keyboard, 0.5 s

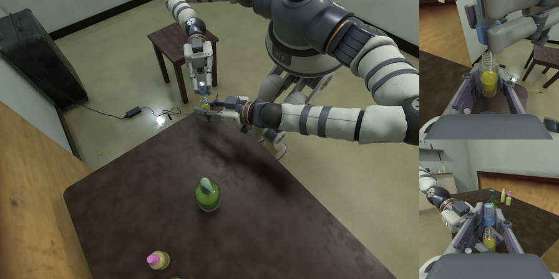R -45 444 438, 10 11 -99, -99 2 -10, 22. L -47 537 434, -81 38 45, 49 0 87, 30. Camera 632, -5 86 51, 100 5 0

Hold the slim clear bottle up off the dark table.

R> f13 s2 x8 L> x10
